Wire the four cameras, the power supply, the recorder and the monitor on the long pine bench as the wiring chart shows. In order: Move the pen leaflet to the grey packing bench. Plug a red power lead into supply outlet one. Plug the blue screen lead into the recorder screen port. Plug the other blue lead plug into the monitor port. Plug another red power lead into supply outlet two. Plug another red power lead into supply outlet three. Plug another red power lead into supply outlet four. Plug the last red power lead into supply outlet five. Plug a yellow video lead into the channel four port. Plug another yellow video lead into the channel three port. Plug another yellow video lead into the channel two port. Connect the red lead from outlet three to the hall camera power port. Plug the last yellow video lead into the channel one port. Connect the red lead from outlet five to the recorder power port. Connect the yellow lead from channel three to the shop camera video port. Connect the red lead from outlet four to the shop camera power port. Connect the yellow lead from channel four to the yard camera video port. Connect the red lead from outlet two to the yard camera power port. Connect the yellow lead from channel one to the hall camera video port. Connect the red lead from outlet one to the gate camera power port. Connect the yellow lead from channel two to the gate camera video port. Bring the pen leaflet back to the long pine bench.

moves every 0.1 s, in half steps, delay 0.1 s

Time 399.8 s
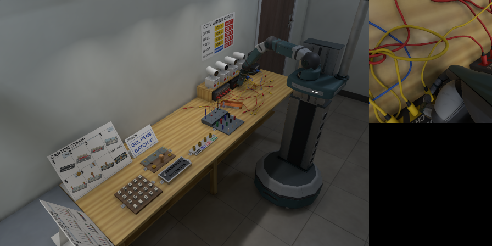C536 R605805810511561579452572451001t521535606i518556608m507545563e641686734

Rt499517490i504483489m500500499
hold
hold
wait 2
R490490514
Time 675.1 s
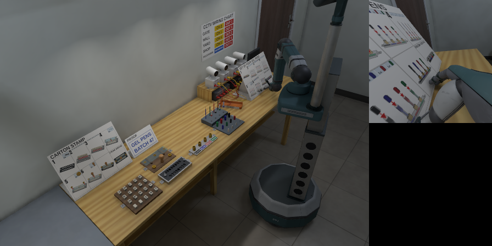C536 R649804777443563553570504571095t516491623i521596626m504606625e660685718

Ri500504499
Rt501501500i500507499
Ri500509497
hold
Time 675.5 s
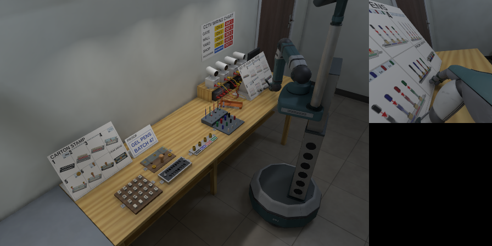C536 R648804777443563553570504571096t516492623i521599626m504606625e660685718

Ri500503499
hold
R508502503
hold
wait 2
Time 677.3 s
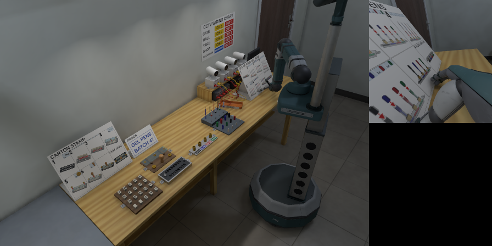C536 R649804777443563553570504571096t516492623i521606624m504606625e661685718

hold
hold
R501500498t500502501i500498501m500499500
R506496494498500499500t500506501i500490501m500495500
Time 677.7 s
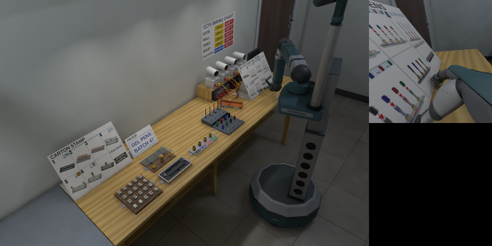C536 R649804777443563553570504571096t515488623i521606624m504606625e661685718

R510488487497500498500t500506501i500491501
R518476476493500493500t500507500m500495500
R523468463486496489500i500499500m500495500
R517458450479492485500m500495500
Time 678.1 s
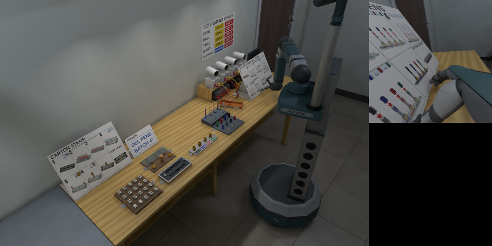C536 R652802774445566551570504571089t516495624i521597625m504602625e662681717

R508454441472486480500
R498454440469480478500
R486456439467474477500
R475458442469470478500
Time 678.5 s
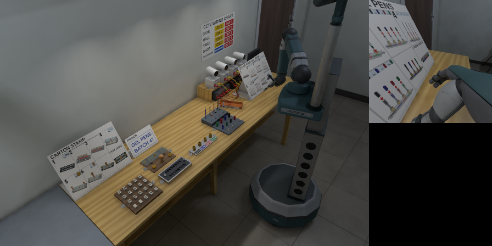C536 R654793761451581533564508576084t516498624i521596625m504597625e664663711

R465462443470466479500
R455468444475462480500
R448472444480460483500
R441476447486460484500
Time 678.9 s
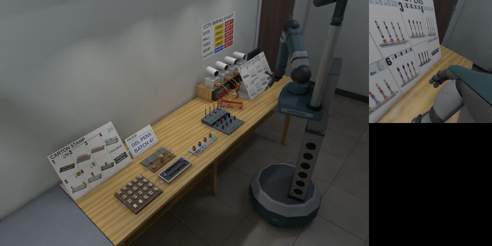C536 R647785746462593501543516589084t516498624i521596625m504597625e658645699

R437480449490460486500
R433484449492458486500
R430486449494458487500
R430488449497458489500
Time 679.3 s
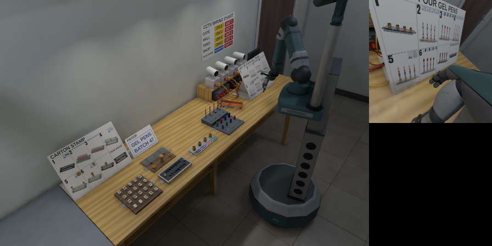C536 R637781736474596487520519596084t516498624i521596625m504597625e653641693

R427488450499458490500
R426490452501456491500
R424492455503456492500
R421496456504458493500
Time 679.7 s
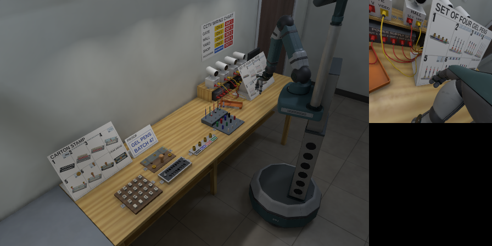C536 R623779725487597480490519598084t516498624i521596625m504597625e644637687

R419500459506458494500
R417502463508460495500
R413506465508460498500
R411510466508462498500
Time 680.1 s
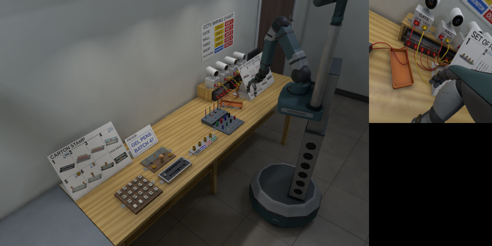C536 R608778716499598482461516591084t516498624i521596625m504597625e635637682

R409512469510462499500
R405516474511464502500
R404520476512468503500
R402524479511470505500
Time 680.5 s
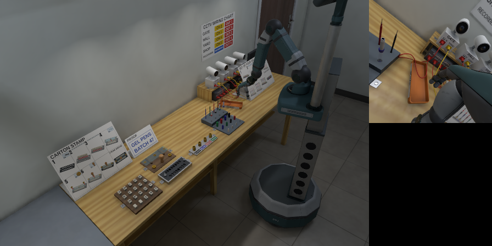C536 R590781710504599490437510577084t516498624i521596625m504597625e624641679

R402526484511472505500
R413526488510478506500
R427522492509484508500
R448516496507490507500
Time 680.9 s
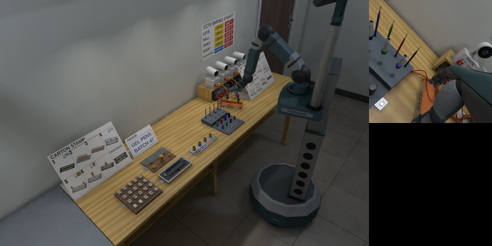C536 R570786707503600499422503562084t516498624i521596625m504597625e612648677

R467510496504494505500
R485504498
hold
R498500499
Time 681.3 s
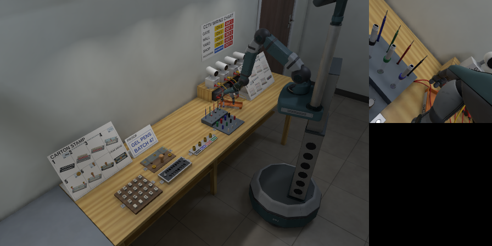C536 R562789707500600503419498558084t516498624i521596625m504597625e608652677

hold
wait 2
R500510500
R497522501
R493540503
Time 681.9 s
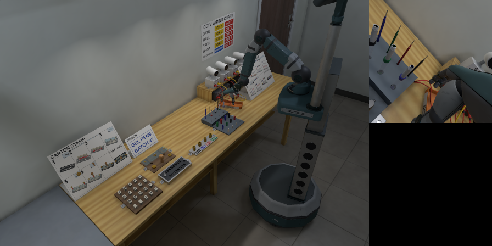C536 R562790707499600503419498558084t516498624i521596625m504597625e608653677

R493554503
R496562502
R499558502
R500544500502498501500
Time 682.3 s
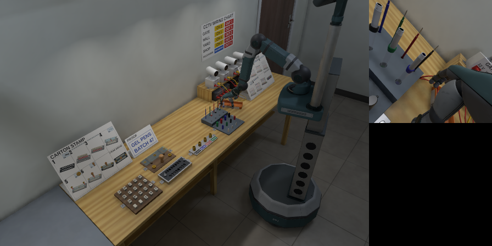C536 R561801707500600502419498558084t516498624i521596625m504597625e603663680

R502528501
R503512502500500500500
R507504507501500498500
R511500512
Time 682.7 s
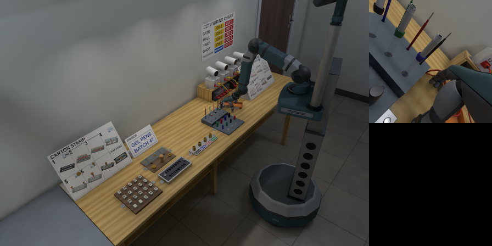C536 R561807708500600503418498558084t516498624i521596625m504597625e601669682

R516500517504500498500
R518498521504500498500
R520500522502500497500
R521500520502500497500
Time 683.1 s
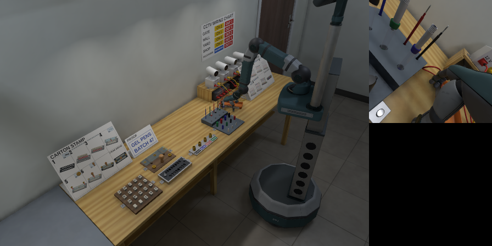C536 R564807711501600505418498558084t516498624i521596625m504597625e602669684

R521500520504500498500
R519500519504500498500
R516500517
R511500512501500498500
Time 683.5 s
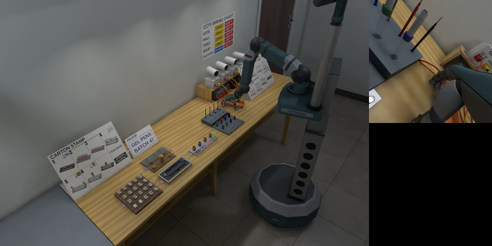C536 R569808716504600508418498558084t516498624i521596625m504597625e605669687

R506500509501500498500
hold
R502500501
hold
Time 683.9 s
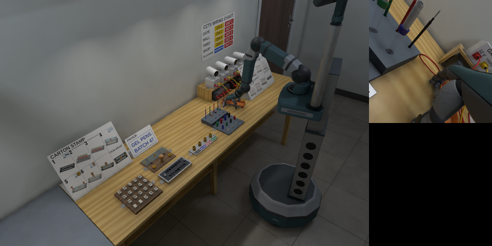C536 R570808717505600509418499558084t516498624i521596625m504597625e606669688

Rm500499500
R500498500
R496490495500498500500
R492476490
R491452488500498500500
R493428489500498500500
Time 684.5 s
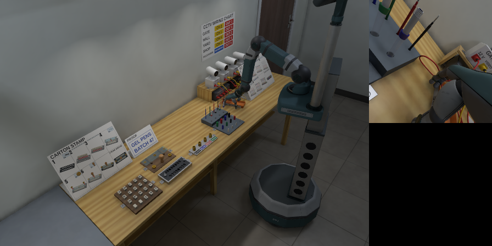C536 R569805716504600509418499557083t516498624i521596625m504596625e606666686

R499412494494506501500
R503406499488516504500m500501500
R505414508483528508500
R506426513478536510500
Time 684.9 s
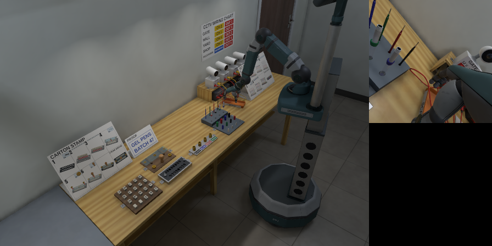C536 R568787714503600505421499561083t516498624i521596625m504596625e612651680

R506436518475540510500
R504444519475544510500
R505448522474546512500
R505452526475548510500
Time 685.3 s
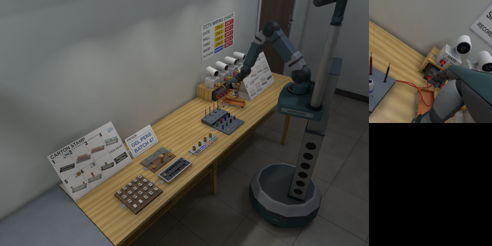C536 R569773717493599487442507581084t516498624i521596625m504597625e621640676

R505454529475548510500
R504456531475548510500
R503456533478548510500
R503458533478548510500
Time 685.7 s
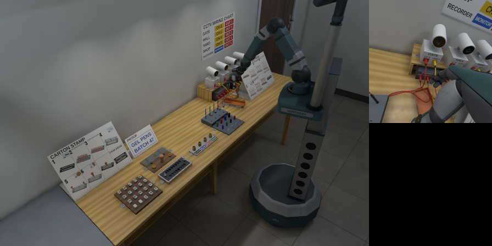C536 R569762722478594473473520594084t516498624i521596625m504597625e627635674

R501458536478550510500
R503460537478550510500
R503462537480548509500
R501462536480548509500
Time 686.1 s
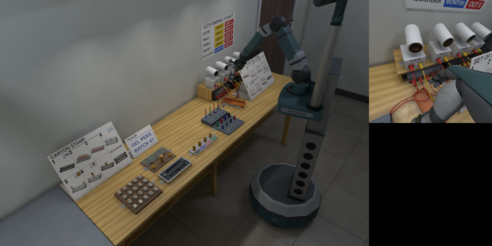C536 R569753729460586469507536593084t516498624i521596625m504597625e630633673

R500466533484542507500
R501472529487534506500
R502482520491524504500
R501490510494516501500
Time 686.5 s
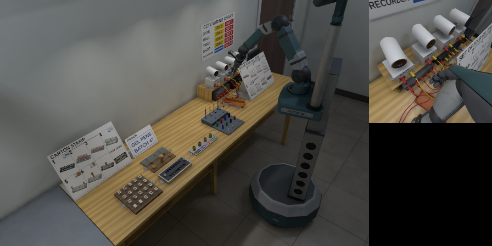C536 R568745737446580474533548581084t516498624i521596625m504597625e632632673

R500494504
hold
R502500501500500500500
hold
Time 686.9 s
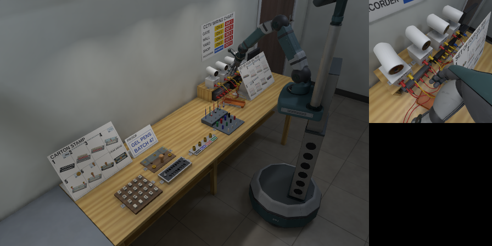C536 R568743738444579476538551577084t516498624i521596625m504597625e632632673

hold
hold
hold
hold
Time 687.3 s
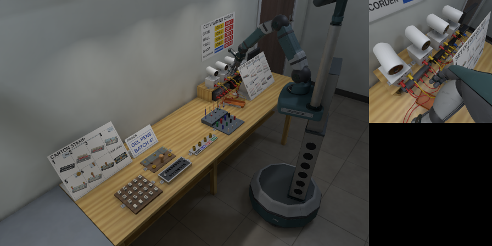C536 R568744738444579476538551577084t516498624i521596625m504597625e632632673

hold
hold
hold
hold
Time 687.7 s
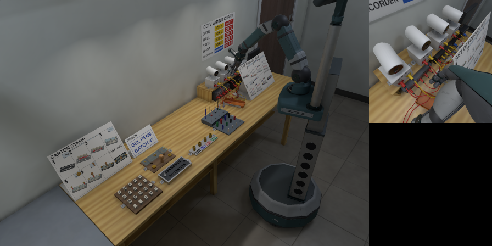C536 R568744738444579476538551577084t516498624i521596625m504597625e632632673

done
